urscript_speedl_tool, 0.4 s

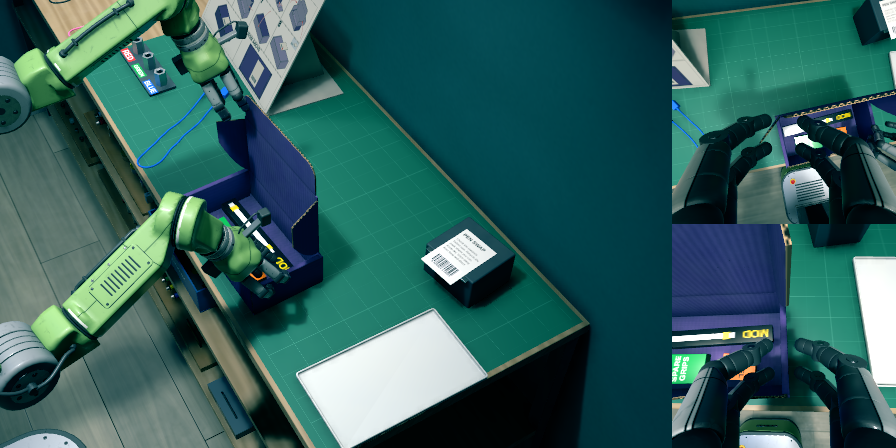R -111 1144 941, 46 84 30, 53 0 -85, 23, tips 19 -19 146, 18 20 146, -18 20 146, -18 -19 146. L -184 980 1202, 34 94 7, 32 -4 -95, 28, tips 18 22 147, 18 -22 146, -18 -22 147, -18 22 147. Base. Camera 2033, 0 73 68, 100 0 0

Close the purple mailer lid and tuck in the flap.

speedl(in_tool([0.147, -0.044, -0.161, -0.01, -0.20, 0.02]), a=5) # right
rq_move(199) # right
set_thumb([0.000, 0.000, 0.000]) # right
set_index([0.000, 0.000, 0.000]) # right
set_middle([0.000, 0.000, 0.000]) # right
set_ring([0.000, 0.003, -0.001]) # right
speedl(in_tool([0.078, 0.097, -0.064, 0.22, -0.01, -0.40]), a=5) # left
rq_move(199) # left
set_thumb([0.000, 0.000, 0.000]) # left
set_index([0.000, 0.000, 0.000]) # left
set_middle([0.000, 0.000, 0.000]) # left
set_ring([0.000, 0.000, 0.000]) # left
set_base([0.000, 0.000, 0.000])
